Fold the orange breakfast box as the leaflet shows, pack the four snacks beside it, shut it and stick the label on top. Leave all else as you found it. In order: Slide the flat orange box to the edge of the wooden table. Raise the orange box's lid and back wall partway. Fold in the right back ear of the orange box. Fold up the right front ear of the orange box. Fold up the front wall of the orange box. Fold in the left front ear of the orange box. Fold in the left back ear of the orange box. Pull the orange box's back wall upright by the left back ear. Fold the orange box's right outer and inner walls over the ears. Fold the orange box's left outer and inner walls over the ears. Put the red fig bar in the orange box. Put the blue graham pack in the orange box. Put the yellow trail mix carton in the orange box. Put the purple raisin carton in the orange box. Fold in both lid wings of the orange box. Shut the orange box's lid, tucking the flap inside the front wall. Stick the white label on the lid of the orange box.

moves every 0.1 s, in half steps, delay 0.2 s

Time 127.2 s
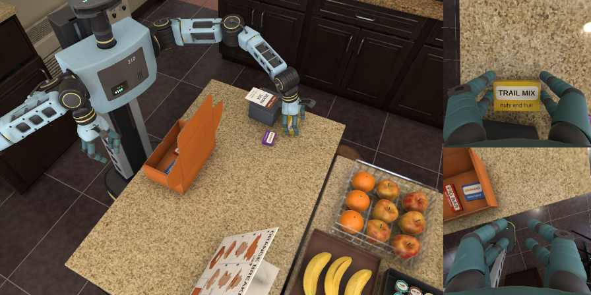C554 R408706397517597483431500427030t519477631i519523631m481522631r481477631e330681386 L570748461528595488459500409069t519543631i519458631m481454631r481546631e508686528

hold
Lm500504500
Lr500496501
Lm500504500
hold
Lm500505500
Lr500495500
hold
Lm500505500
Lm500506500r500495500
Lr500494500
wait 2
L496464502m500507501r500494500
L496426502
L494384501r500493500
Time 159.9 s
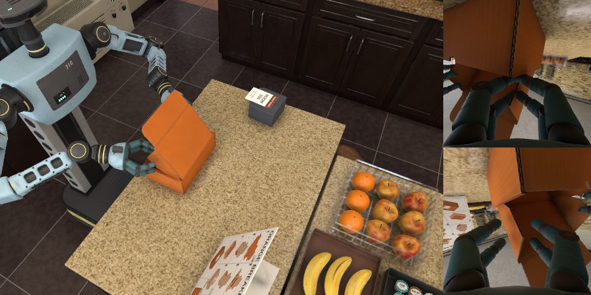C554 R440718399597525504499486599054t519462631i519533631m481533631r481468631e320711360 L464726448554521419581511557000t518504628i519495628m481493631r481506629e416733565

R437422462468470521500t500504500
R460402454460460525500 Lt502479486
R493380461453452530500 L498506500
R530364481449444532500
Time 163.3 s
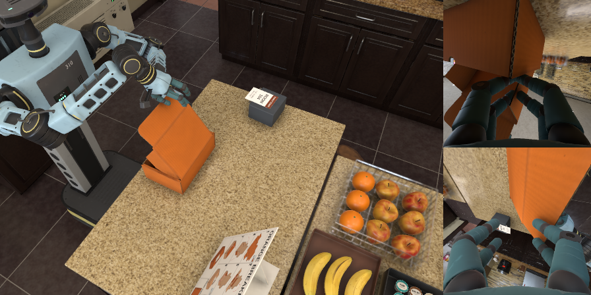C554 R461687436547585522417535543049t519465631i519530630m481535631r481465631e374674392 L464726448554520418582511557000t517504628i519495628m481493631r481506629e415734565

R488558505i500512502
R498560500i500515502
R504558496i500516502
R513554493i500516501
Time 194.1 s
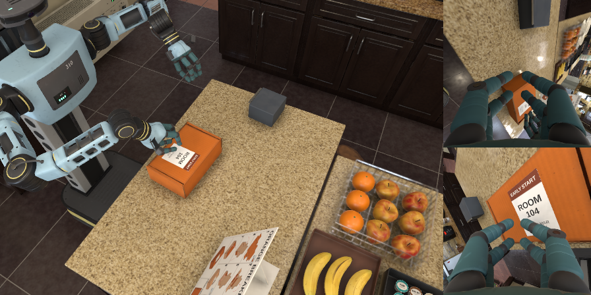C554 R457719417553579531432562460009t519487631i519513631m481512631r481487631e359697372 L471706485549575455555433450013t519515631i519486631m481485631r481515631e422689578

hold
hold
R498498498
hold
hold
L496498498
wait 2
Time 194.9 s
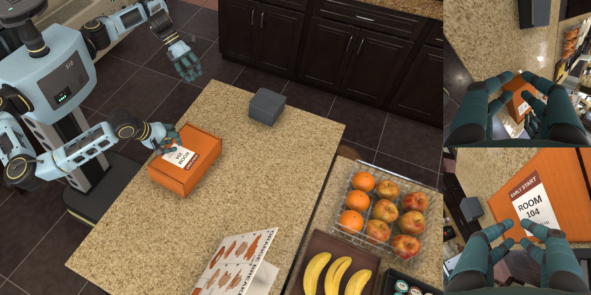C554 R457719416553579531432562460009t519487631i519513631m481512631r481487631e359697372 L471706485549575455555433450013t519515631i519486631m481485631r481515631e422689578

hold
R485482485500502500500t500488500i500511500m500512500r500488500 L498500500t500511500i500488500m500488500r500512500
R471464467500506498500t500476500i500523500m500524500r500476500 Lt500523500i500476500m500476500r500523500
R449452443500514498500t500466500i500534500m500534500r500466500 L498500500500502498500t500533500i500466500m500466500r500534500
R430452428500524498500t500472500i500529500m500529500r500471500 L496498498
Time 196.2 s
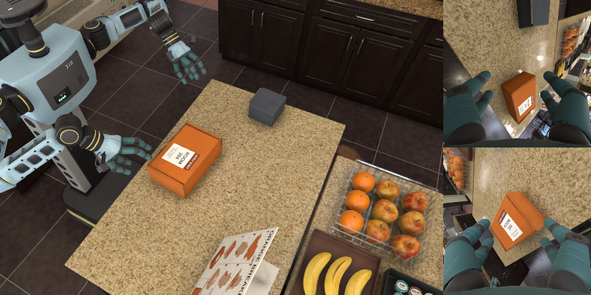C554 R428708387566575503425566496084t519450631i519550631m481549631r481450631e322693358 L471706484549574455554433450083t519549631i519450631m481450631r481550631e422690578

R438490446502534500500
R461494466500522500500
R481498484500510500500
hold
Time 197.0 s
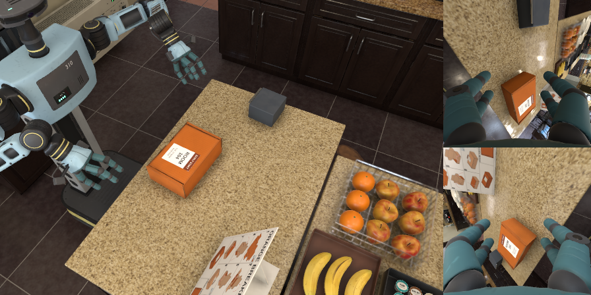C554 R413706373566574486428567516084t519450631i519550631m481549631r481450631e309692359 L471706484549574455554433449083t519549631i519450631m481450631r481550631e422690578

hold
hold
hold
hold
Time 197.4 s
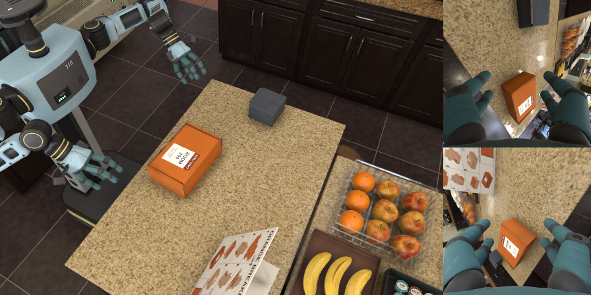C554 R413706373566574486428567516084t519450631i519550631m481549631r481450631e309692359 L471706484549574455554433449083t519549631i519450631m481450631r481550631e422690578

hold
hold
hold
hold
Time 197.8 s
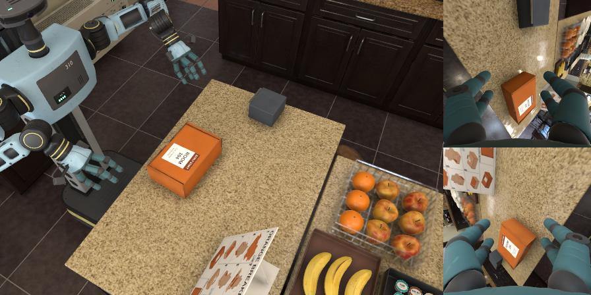C554 R413706373566574486428567516084t519450631i519550631m481549631r481450631e309692359 L471706484549574455554433449083t519549631i519450631m481450631r481550631e422690578

done
